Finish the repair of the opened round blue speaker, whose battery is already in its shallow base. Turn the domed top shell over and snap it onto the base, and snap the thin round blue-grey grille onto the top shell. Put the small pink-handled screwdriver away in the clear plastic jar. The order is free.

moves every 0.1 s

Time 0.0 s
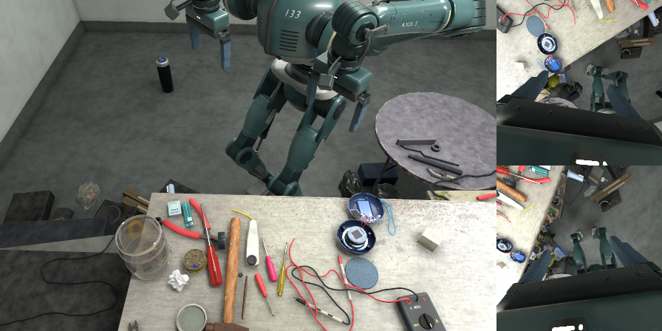C550 R476638452500600500432500573110e452596522 L548640398501600500431500573110e614597432

hold
L503506497500498500500
L509516491501496499500
L515528485503493499500
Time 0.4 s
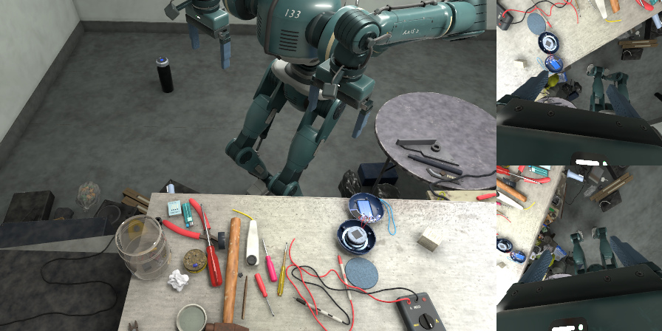C550 R476638452500600500432500573110e452596522 L551645396502600501428500570110e615599431

L519536481503490498500
L521541478503489498500
L523543477503489498500
L524544476503488498500
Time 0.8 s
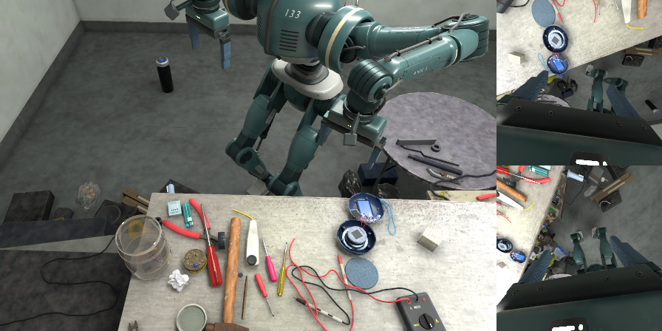C550 R476638452500600500432500573110e452596522 L560663387504600507418499557110e619608427

L523544476503488498500
L523545476504488497500
L523545476504488497500
L522545477503489498500
